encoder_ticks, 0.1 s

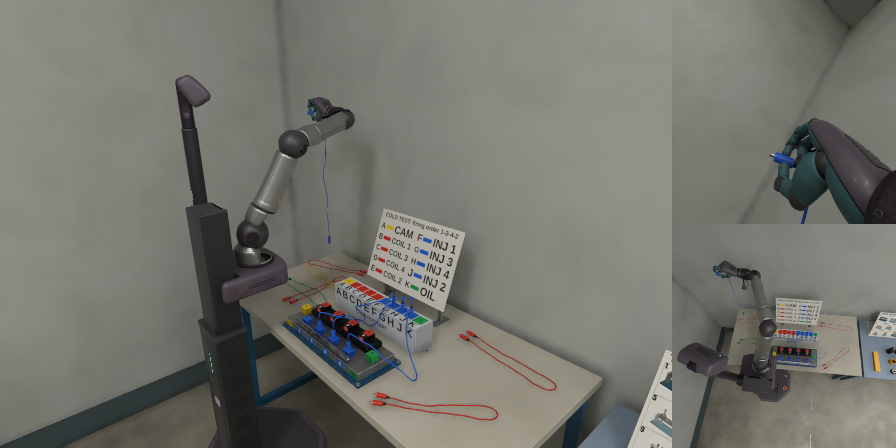R joints 26 29 53 62 -102 -69 94, 527 279 777, 1 91 -41, 0 41 91, 2, tips 17 35 105, 18 58 108, 7 45 63, -10 43 56, -22 42 50. Torso joints 805. Base. Camera -535 -1305 903, 56 76 -32, 79 -61 -4
2344,2375,2650,2758,883,1268,3119,2,17,35,105,18,58,108,7,45,63,-10,43,56,-22,42,50,805,0,0,2048

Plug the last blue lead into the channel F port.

2344,2375,2650,2758,883,1268,3119,0,17,42,101,20,50,104,7,45,63,-10,43,55,-22,42,50,805,0,0,2048
